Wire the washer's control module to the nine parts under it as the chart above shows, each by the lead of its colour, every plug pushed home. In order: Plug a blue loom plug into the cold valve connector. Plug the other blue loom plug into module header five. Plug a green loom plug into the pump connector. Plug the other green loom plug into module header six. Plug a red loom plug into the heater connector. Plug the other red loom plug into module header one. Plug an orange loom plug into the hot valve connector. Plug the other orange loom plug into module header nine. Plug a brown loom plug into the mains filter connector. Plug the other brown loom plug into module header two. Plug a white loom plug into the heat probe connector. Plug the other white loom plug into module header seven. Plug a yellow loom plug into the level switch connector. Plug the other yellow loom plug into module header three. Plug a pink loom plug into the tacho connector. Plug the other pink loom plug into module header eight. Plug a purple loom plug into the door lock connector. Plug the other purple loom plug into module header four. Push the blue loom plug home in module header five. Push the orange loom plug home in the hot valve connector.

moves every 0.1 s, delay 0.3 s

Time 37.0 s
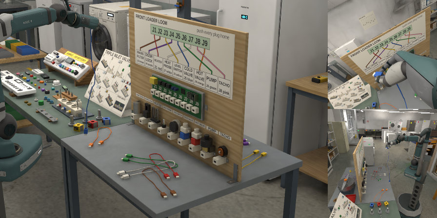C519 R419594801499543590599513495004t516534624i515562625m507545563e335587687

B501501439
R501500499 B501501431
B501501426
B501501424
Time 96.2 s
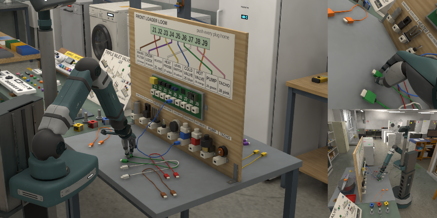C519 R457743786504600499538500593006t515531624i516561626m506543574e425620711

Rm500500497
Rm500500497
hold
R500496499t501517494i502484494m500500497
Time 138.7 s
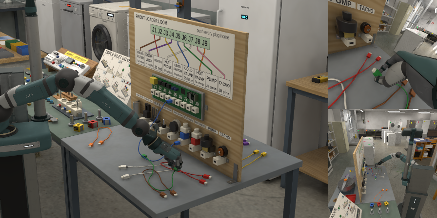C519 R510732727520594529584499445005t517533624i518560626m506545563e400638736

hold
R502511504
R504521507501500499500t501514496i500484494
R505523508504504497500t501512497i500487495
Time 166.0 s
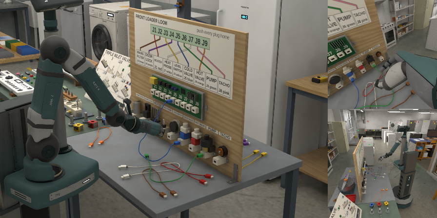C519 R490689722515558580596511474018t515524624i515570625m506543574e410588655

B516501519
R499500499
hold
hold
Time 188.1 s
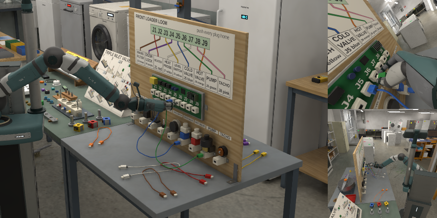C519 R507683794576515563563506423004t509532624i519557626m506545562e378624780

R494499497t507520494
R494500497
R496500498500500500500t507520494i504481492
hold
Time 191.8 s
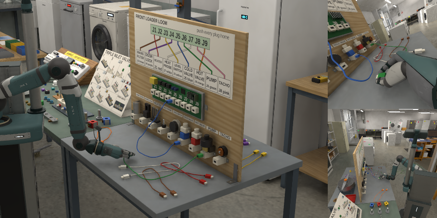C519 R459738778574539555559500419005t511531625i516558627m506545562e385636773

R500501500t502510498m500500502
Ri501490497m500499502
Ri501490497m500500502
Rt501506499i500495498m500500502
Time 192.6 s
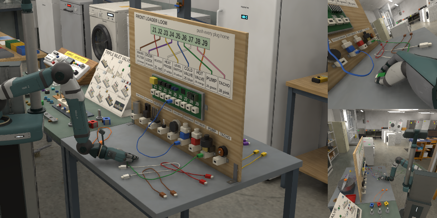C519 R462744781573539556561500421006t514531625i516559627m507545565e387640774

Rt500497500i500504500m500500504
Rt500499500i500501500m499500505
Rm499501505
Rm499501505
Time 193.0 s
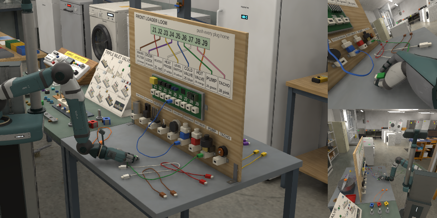C519 R462744781573539556561500421017t515524624i515569626m507543570e387640774

hold
Rm500501502
hold
hold
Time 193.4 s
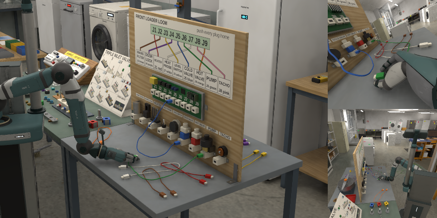C519 R462744780573539556561500421019t515523624i515571626m506543575e387640774

Rm500500499
hold
Rm501500499
Rm501500498
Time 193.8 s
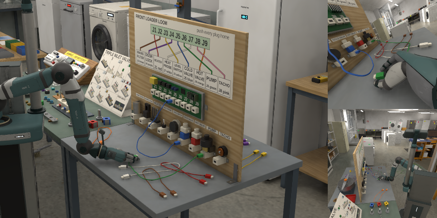C519 R462744780573539556561500421019t515523624i515571626m506544577e387640774

hold
Rm500500498
hold
R498495499
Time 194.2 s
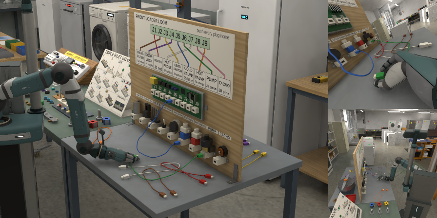C519 R462744780573539556561500421019t515523624i515571626m506544576e387640774

R494483496499500501500
R488473492494500505500
R480469488487497512500
R476470487483495516500
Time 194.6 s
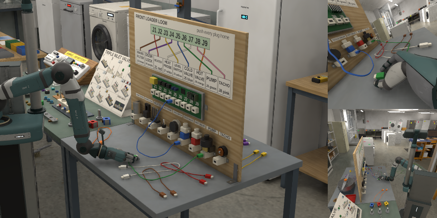C519 R462743780573539556561500420019t515523624i515570626m507544574e386640774

R475471487482493518500
R477475488484493517500
R482481490488494514500
R489487494492495510500
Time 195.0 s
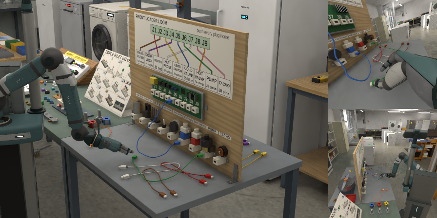C519 R454732776564558550564497423019t515523624i515570626m507544574e376621772

R495494498
hold
hold
hold
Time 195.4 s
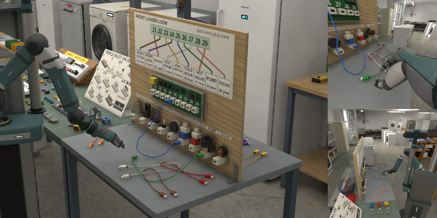C519 R445724771545578543571497430019t515523624i515570626m507544574e362606771

hold
R500486500
R502470499
R508456497504503498500
R516449495508507496500
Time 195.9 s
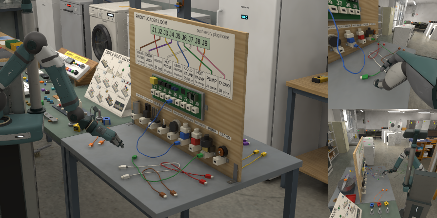C519 R445724771544579542571498430019t515523624i515570626m507544574e361606771

R526449493513511494500
R531455491516513493500
R528465491515512493500
R521475493511509494500
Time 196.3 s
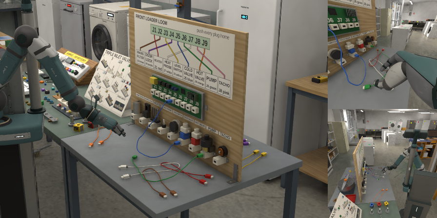C519 R449707770549575544568499426019t515523624i515570626m507544574e350598772

R511486496506505497500
hold
hold
R500500500
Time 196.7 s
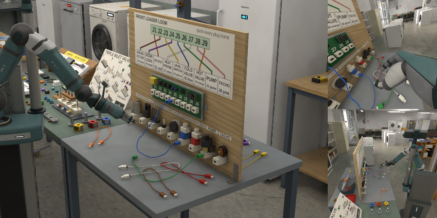C519 R461690767563560549555510417019t515523624i515570626m507544574e348597772

B501500500
B509500494
B523500483
B538499471
R500501495 B549498462
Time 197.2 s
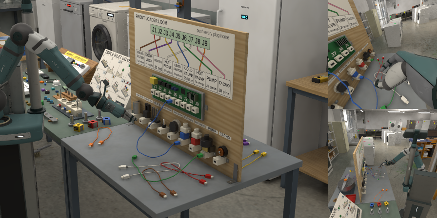C519 R462689766564558550554511417019t515523624i515570626m507544574e348597771

B554498458
B553498461
B547498465
B536499473
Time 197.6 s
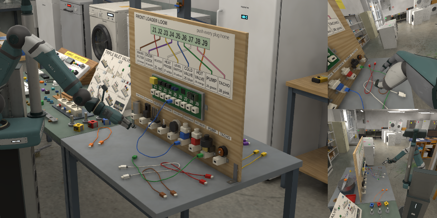C519 R462689739568558544547511412019t515523624i515570626m507544574e348597754

B521500485
R500499504 B509500498
B508500511
B517500525
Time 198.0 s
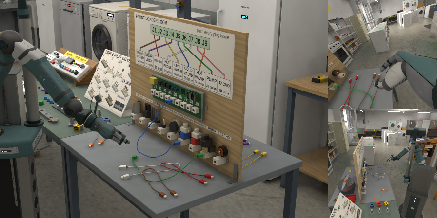C519 R458689702573558537538511408019t515523624i515570626m507544574e347597729

R500500498500500500500 B529501539
B539502552
B546502561
B550503566
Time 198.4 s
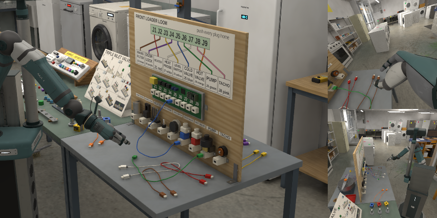C519 R459689702572558538539511409019t515523624i515570626m507544574e347597725

R500500500 B554504573
B556504575
R501501501 B555504571
B553503569
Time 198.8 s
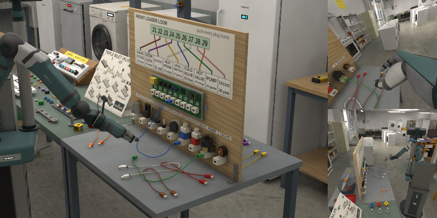C519 R468689710564558551556511418019t515523624i515570626m507544574e354597713

B548503563
B541502554
R499499501 B533502543
R499499500 B523501530
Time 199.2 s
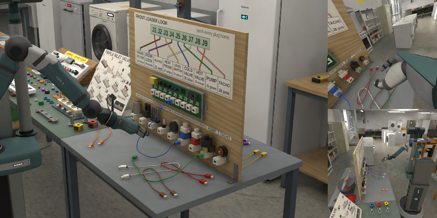C519 R477689723551558564573511432019t515523624i515570626m507544574e364597701

R499500499 B513501516
R499500499
hold
hold
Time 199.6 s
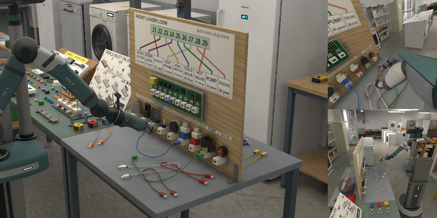C519 R480689731541558570581511443019t515523624i515570626m507544574e372597694

hold
hold
R493508508500498499500 B500500500
R486517517501496497500
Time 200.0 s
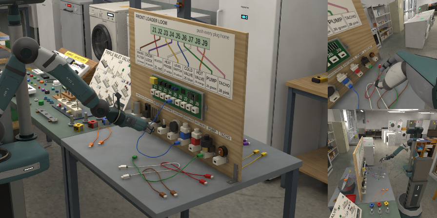C519 R481689731541558570581511443019t515523624i515570626m507544574e373597693

R479526526502494495500
R473532532503493494500
R469536534503492494500
R467537534503492494500
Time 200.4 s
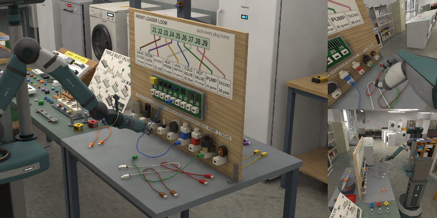C519 R478692735540557571583509445019t515523624i515570626m507544574e374598695

R465537533503491494500
R465538530503491494500
R468543524503493495500
R474546516503495496500
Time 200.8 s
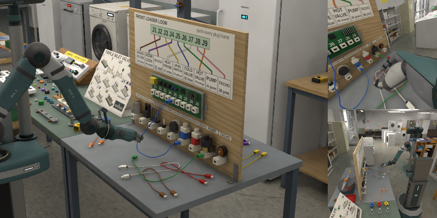C519 R467705747538552577589504454019t515523624i515570626m507544574e381604703

R483540507502497498500
R491530501
R496516499
R499505500
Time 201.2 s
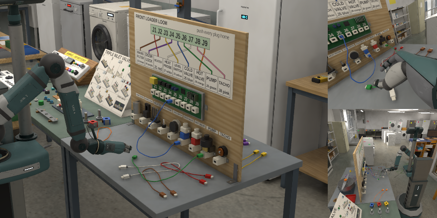C519 R453723758533546583593498464019t515523624i515570626m507544574e392619715

hold
hold
R507503510501499500500
R514507521501498500500
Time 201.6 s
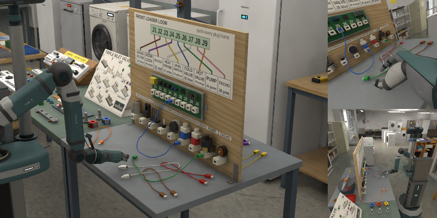C519 R450733759532544584594498466019t515523624i515570626m507544574e396626718

R520510528501498501500
R522511530502498501500
R519514529502498501500
R514517526501498501500
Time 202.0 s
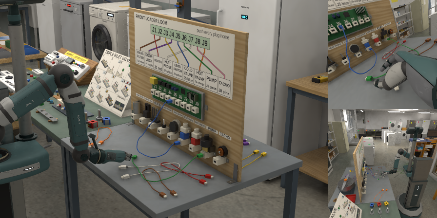C519 R454736765530544585595498467019t515523624i515570626m507544574e397629720

R508515518500498500500
R504510509
R502505503
hold
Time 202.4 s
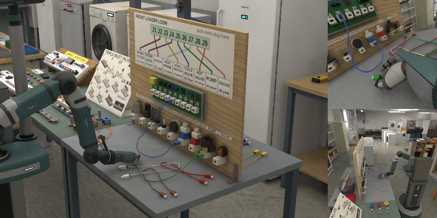C519 R462742778527542587596500470019t515523624i515570626m507544574e399637725

hold
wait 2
Rt500505500i500494500
hold
Ri500494500
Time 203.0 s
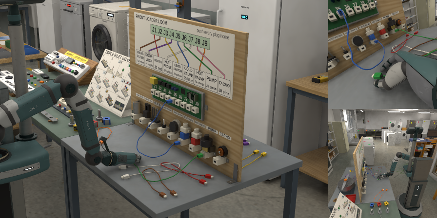C519 R462744779526542587596500471019t515523624i515570626m507544574e400640727

Rt500504500i500494500
Rt500504500i501494500
Rt500504500i501493500
Rt500501500
